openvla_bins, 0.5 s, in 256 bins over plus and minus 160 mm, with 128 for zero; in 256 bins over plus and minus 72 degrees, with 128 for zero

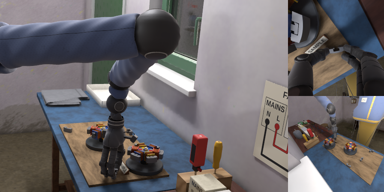R -116 279 1382, -7 96 27, -35 23 -91, 37, tips 0 -30 177, 15 31 178, -15 28 178. Base. Camera 690, 8 -96 -27

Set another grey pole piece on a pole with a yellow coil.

126 97 136 128 130 129 14 128 142 124 128 114 124 128 116 126 128 128 128
